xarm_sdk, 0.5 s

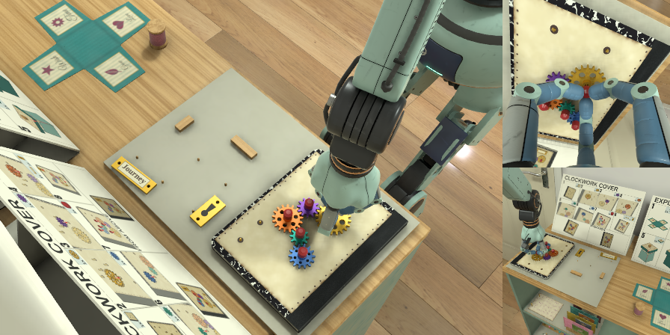R 451 181 847, 1 0 -100, 4 100 0, 8, tips 0 -12 132, 11 6 132, -10 6 132. Camera 839 442 1713, -33 -39 -86, -80 60 3
arm.set_servo_cartesian([450.9, 180.9, 847.3, -179.9, 0.3, 178.0])
arm.set_gripper_position(49)
arm.move_thumb(0.0, -12.0, 132.3)
arm.move_index(10.8, 6.1, 132.3)
arm.move_middle(-10.4, 5.7, 132.4)

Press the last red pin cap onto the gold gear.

arm.set_servo_cartesian([450.8, 181.2, 836.4, -179.9, 0.3, 178.0])
arm.set_gripper_position(0)
arm.move_thumb(0.0, -5.5, 127.7)
arm.move_index(0.8, 0.1, 124.8)
arm.move_middle(-0.9, 0.7, 125.8)
